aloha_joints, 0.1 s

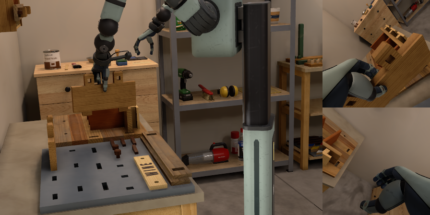R joints 149 77 34 118 53 6 -64, 468 -350 274, 1 0 -100, 98 18 1, 50, tips 13 8 105, 18 71 106, 3 71 105, -10 72 102. L joints 141 20 -17 123 -31 -3 -72, 433 231 216, 0 0 -100, -64 77 0, 14, tips 12 -25 104, 20 -52 105, 5 -52 105, -8 -36 47. Torso joints 829. Base. Camera -289 1819 540, 29 -93 -23, -96 -29 -5
[2.461, 0.356, -0.291, 2.144, -0.545, -0.059, -1.248, 0.17, 0.012, -0.025, 0.104, 0.020, -0.052, 0.105, 0.005, -0.052, 0.105, -0.008, -0.036, 0.047, 2.596, 1.346, 0.587, 2.061, 0.918, 0.111, -1.109, 0.62, 0.013, 0.008, 0.105, 0.018, 0.071, 0.106, 0.003, 0.071, 0.105, -0.010, 0.072, 0.102, 0.829, 0.000, 0.000, 0.000]

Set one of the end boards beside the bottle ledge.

[2.386, 0.301, -0.191, 2.118, -0.554, -0.050, -1.273, 0.00, 0.014, -0.043, 0.098, 0.019, -0.043, 0.102, 0.005, -0.044, 0.102, -0.008, -0.035, 0.048, 2.596, 1.345, 0.587, 2.063, 0.919, 0.111, -1.106, 0.62, 0.013, 0.008, 0.105, 0.018, 0.071, 0.106, 0.003, 0.070, 0.105, -0.010, 0.072, 0.102, 0.829, 0.000, 0.000, 0.000]
